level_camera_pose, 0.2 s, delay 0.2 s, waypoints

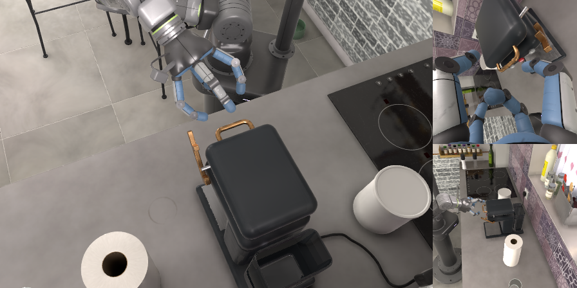R 31 616 420, 61 59 -53, -16 75 65, 30, tips 0 -66 146, 45 5 145, 0 -21 94, -41 0 147. Camera 911, 3 88 47, 100 -3 0
R508654355561559447484575565030t500500500i500500500m500500500r500500500

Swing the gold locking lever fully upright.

R499661355561555443506568573029i497495502m500500501r500500501
